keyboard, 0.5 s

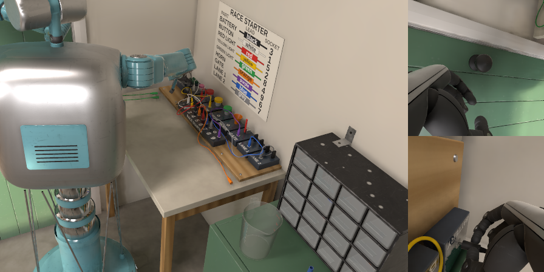R -1 928 1817, 68 55 49, -58 -1 81, 1, tips 18 35 106, 22 56 108, 7 45 62. L -547 699 1415, -50 87 -4, 6 -1 -100, 12, tips 18 -28 107, 17 -66 108, 7 -44 74. Base. Camera 994, 5 58 82, 100 -9 0

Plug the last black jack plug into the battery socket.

R> d2 f13 s2 x1 thumb 0 2 -1 index 0 -2 -1
